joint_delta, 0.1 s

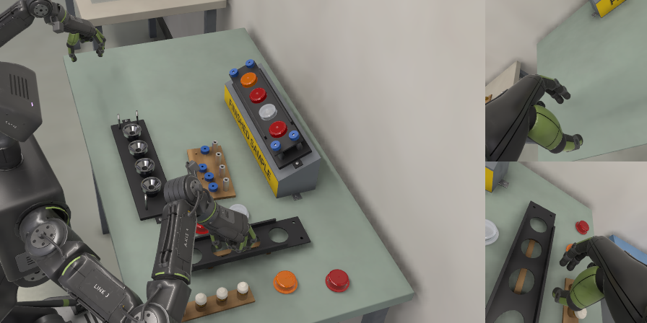R joints 111 77 -87 129 72 -97 76, 402 -336 98, 0 0 -100, 89 -46 0, 37, tips 15 21 124, 24 73 125, 6 73 125, -10 40 66, -21 39 60. L joints 120 97 -87 110 91 -86 10, 370 474 134, 1 1 -100, -100 4 -1, 62, tips 15 -8 124, 24 -85 125, 7 -85 125, -10 -40 66, -21 -39 60. Torso joints 301. Base. Camera -95 -1113 1261, 40 60 -70, 86 -51 5

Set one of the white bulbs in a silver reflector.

R490554505480472475493500t500500500i500500500m500500500r500500501l500500500 L500500500500500500500501t500500500i500500500m500499500l500500499 B500500500
